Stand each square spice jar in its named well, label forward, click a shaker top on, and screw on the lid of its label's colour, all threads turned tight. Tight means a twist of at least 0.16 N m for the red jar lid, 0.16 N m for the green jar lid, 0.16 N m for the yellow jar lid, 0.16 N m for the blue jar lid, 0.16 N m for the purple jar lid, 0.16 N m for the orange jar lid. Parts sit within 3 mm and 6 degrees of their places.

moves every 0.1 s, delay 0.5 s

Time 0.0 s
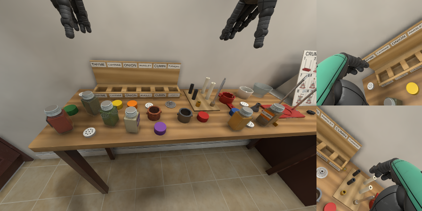C539 R555505333499600501481499598096t515488623i521606624m504606625r487607622l472604602e613509268 L449509335501600500519500402096t515512623i521394624m504394625r487393622l472396602e404504256 E489522

hold
R500498499 L500498499
R500494499e499498502 L500494499e502499502
R500488498501500500500e498495503 L501488498e503497503
R500483497e498490502 L501483498501500500500e504492501
R501480497e498485500 L500480497e505487499
R501477498e497482501 L500477498e507484499
R500473499e496478500 L500473499e508480499
R499472500e496476499 L501472500e509478498
R500474500e497476498 L500474499e507478497
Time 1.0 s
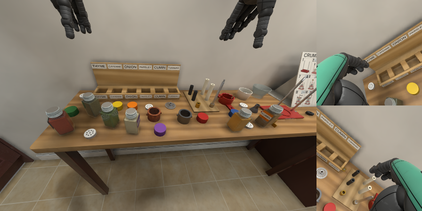C538 R555505334499600501481498598096t515488623i521606624m504606625r487607622l472604602e612510270 L449509337501600500519500402096t515512623i521394624m504394625r487393622l472396602e405505258 E489522

R500476500e498477497 L500476499e507478496
R500477500e499477496 L499477500e505478495
R500476500501500500500e498477496 L500476500e506477496
R500480500e499480497 L500480500e505480496
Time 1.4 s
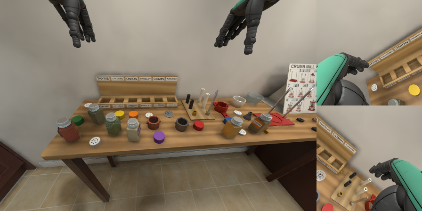C536 R554506338499600501481498598096t515488623i521606624m504606625r487607622l472604602e610514275 L448510341501600501519501402096t515512623i521394624m504394625r487393622l472396602e407510263 E489522

R500480500e498480497 L500480500e505480497
R500479500e498480498 L500480501e505480496
R500478500e497478498 L500478500e506479497
R500477500e497477498 L500477500e506478497
